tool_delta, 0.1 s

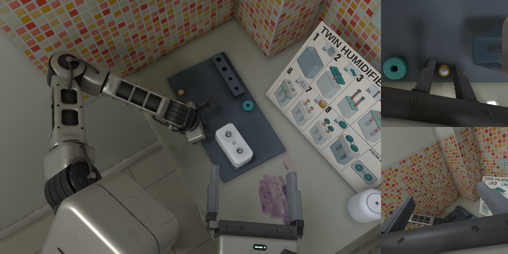R 67 563 119, 5 10 99, 98 17 -7, 110. L -12 1081 380, 34 93 10, 28 0 -96, 33. Base. Camera 1108, -5 94 34, 100 5 0

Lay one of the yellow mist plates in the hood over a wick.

R500500500 L500500500500500500496 B500500500
